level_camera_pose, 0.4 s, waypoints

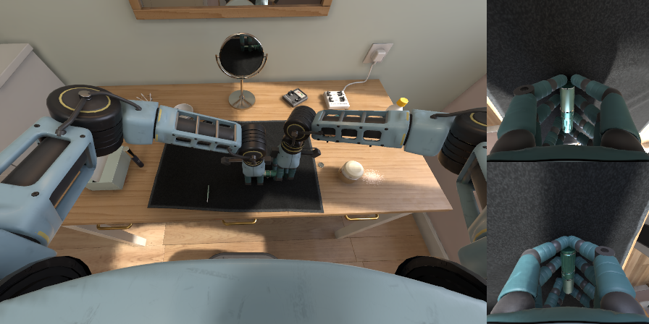R 125 594 294, -7 99 -12, 0 -12 -99, 0, tips 19 -4 129, 19 5 131, -19 17 131, -19 -16 131. L 36 594 294, 7 99 13, 1 -13 99, 4, tips 19 12 128, 19 -9 128, -19 -18 132, -19 16 131. Base. Head 0 60. Camera 618, 0 87 49, 100 0 0
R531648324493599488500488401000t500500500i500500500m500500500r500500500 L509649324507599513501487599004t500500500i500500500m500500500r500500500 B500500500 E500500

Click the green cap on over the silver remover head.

R531649324t500498500i500499499m500493498r500507498 L509649324507599513501487599000t500483490i500523484m500538475r500463476 E499500
